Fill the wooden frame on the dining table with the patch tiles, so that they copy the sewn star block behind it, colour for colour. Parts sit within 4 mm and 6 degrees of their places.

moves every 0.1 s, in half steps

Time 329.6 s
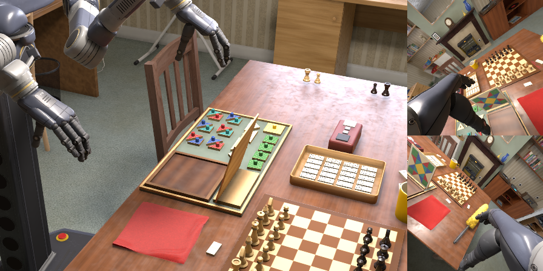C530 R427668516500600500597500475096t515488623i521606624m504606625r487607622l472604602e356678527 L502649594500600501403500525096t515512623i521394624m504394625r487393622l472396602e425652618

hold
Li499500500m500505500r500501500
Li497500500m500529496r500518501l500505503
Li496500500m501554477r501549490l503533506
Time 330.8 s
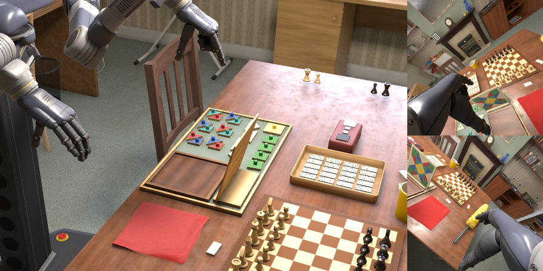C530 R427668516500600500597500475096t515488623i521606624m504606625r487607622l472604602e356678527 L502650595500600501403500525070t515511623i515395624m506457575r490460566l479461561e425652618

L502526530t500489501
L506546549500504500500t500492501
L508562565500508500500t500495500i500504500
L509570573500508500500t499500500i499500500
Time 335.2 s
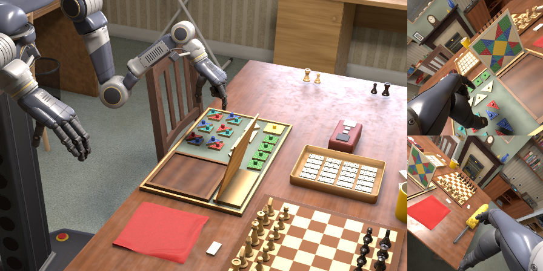C530 R427668516500600500597500475096t515488623i521606624m504606625r487607622l472604602e356678527 L511714660500600500412500548051t515498624i515408625m506457574r490460566l478461560e434714677

hold
L522512507500490500500t501494500i500506500
L546528514500478500500t501488500i500512500
L569542519500470500500t500488500
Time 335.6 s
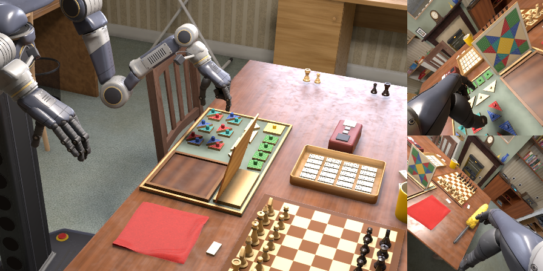C530 R427668516500600500597500475096t515488623i521606624m504606625r487607622l472604602e356678527 L515716660500600500410500543047t515496624i515411626m506457574r490460566l478461560e435714676

L583550523498464499500t500489500i500511500
L587554524499462497500t500490500i500512500
L587554524501462498500t500491500i500512500
L589552525501460498500t500491500i500506500
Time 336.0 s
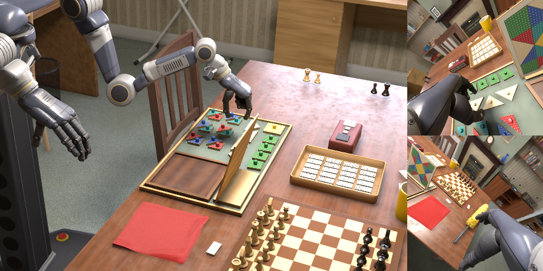C530 R427668516500600500597500475096t515488623i521606624m504606625r487607622l472604602e356678527 L533728665499600500402499519026t515482625i515426626m506457574r490460566l478461560e441711674

L589552525499460497500t500492500i500506500
L588552522499462497500t501495499i501509498m500500499r500500499l501500499
L586552523501462498500t500499500i500503500m500500501r499500500l501500500
L571542520502468497500t500494498i500507498m500500499
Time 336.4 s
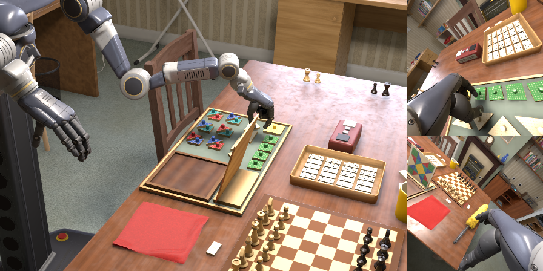C530 R427668516500600500597500475096t515488623i521606624m504606625r487607622l472604602e356678527 L555741670499600500401499486012t516473624i516436625m506457574r490460566l479461559e453703672

L552530515501474496500t501486497i502512497m500500497r500500498l500500498
L528514509499484497500t500498500i500502500m500499500r501500500l500499500
Lt500504501i499494501m500500501l500500501
L501498503t499508502i498490502r500500501l500500501
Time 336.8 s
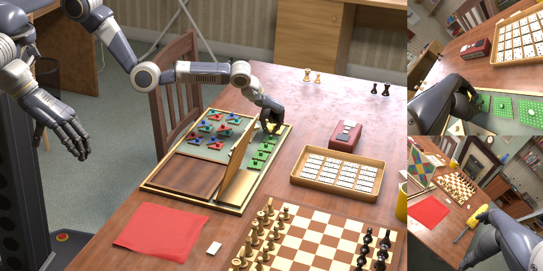C530 R427668516500600500597500475096t515488623i521606624m504606625r487607622l472604602e356678527 L562745672499600500403499474002t516466623i517442624m506456573r490460565l479461559e458698672

hold
hold
L501512503t500495500i500503500
L501522503t500494500
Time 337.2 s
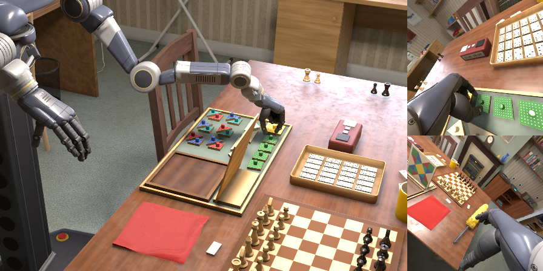C530 R427668516500600500597500475096t515488623i521606624m504606625r487607622l472604602e356678527 L562746672500600500403500474011t515472624i515435625m506457574r490460566l479461560e458698672

L501522503i500504500
L501516503t500496500i500504500
Lt500496500i500504500
Lt500496500i501504500
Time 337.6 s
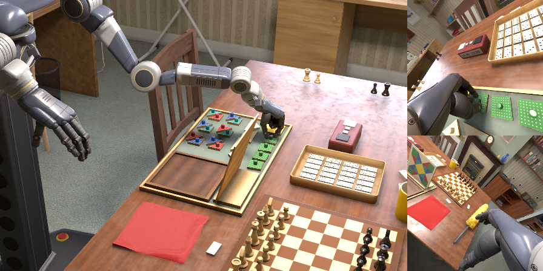C530 R427668516500600500597500475096t515488623i521606624m504606625r487607622l472604602e356678527 L563750672500600500403500474003t515466624i516439625m506457574r490460566l479461560e459698673

Lt500496500i501504500
L497500501t500498499i500502499
Lt500495498i500505498m500500497r500499498l500500498
Lr500500497l501500497
L498496503t501493498i501506498m500500497
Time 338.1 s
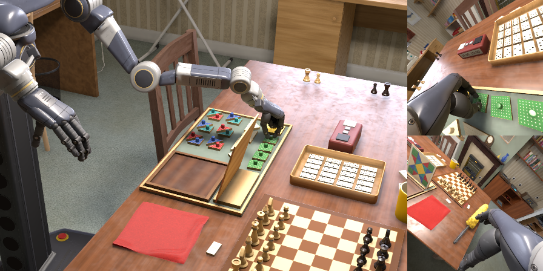C530 R427668516500600500597500475096t515488623i521606624m504606625r487607622l472604602e356678527 L563750672500600500403500474001t515464624i516441625m506456572r490460564l479461558e459698673

L498484503i501506499m500500497r500500497l501499497
L497472501m500500497r500500497
L486464496m500500497l500500498
L469462489i501507498m500500497r500499498l500500498
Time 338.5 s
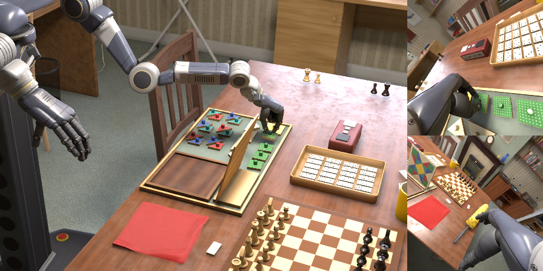C530 R427668516500600500597500475096t515488623i521606624m504606625r487607622l472604602e356678527 L561744671500600500403500474000t515464624i516441626m506456568r490460561l479460555e458699672

L447470475m500500497l500499498
L431480459
L421490446r499499499
L419496435
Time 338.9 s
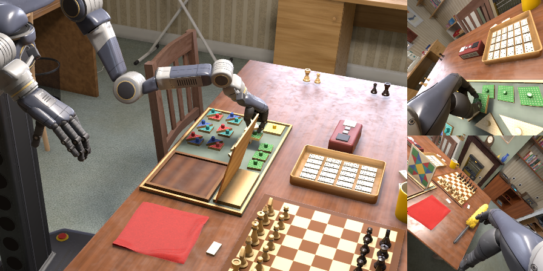C530 R427668516500600500597500475096t515488623i521606624m504606625r487607622l472604602e356678527 L546740661501600500403501474000t515464624i516441626m506456566r490459559l479459553e446706669

L421500427
L426500423
L431500419
L436500415
